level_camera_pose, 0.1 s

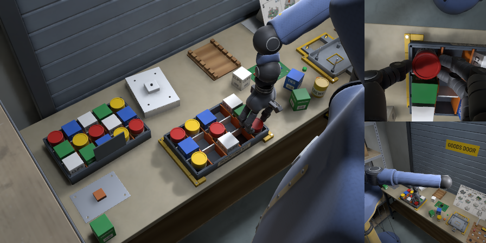R 272 1191 913, 1 100 0, -82 0 -58, 46, tips 0 -35 176, 15 34 178, -15 34 178. Base. Camera 1268, 0 79 61, 100 0 0
R568798478501600500418500442046t500500500i500500500m500500500 B500500500

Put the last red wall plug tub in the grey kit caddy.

R568797478t500498500i500501500m500501500
